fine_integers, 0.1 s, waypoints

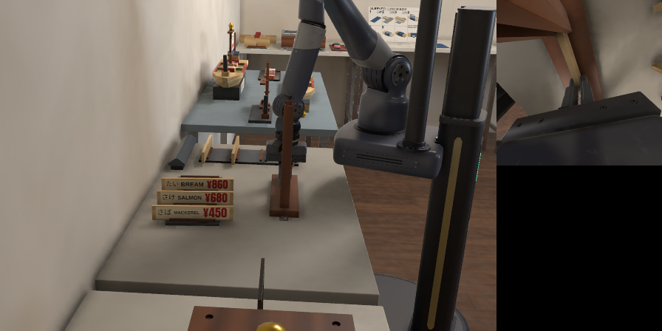R 268 258 51, 0 0 -100, 93 36 0, 8. Base. Camera -253 1674 635, 39 -86 -33, -91 -42 2
26823,25839,5125,17823,25834,-16,784,0,0,0

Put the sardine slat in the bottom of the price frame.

26825,25843,4637,17822,25830,-15,0,51,53,1
